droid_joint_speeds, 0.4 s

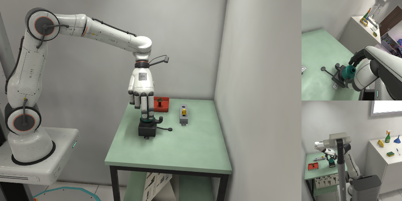R joints -37 17 98 -63 103 96, 523 191 933, 0 1 -100, 12 -99 -1, 61, tips 21 25 177, 34 107 178, 9 108 177, -14 57 91, -31 56 82. Torso joints 417. Camera 638 -698 1465, -10 88 -47, 99 11 -1

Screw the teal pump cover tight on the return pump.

[0.06, -0.68, 0.84, 0.15, -1.61, -0.82, 0.55, 0.000, 0.000, 0.000, 0.000, 0.000, 0.000, 0.000, 0.000, 0.000, 0.000, 0.000, 0.004, 0.001, -0.001, 0.002, 0.000]
